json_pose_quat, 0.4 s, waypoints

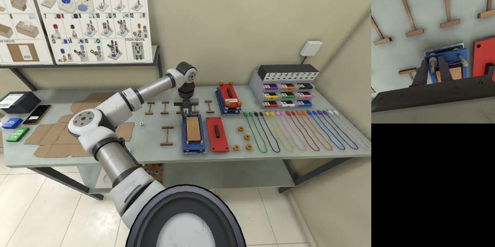R 736 -1 64, 0 0 -100, 3 -100 0, 25. Base. Head 0 50. Camera 247 0 569, 64 0 -77, 0 -100 0
{"arm": {"position": [0.736, -0.001, 0.064], "rotation": [0.000, 1.000, 0.017, -0.001], "gripper": 0.025}, "base": [0.000, 0.000, 0.000], "head": [0.003, 0.873]}

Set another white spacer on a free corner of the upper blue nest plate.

{"arm": {"position": [0.736, 0.000, 0.087], "rotation": [-0.003, 1.000, 0.017, -0.002]}, "head": [0.006, 0.872]}
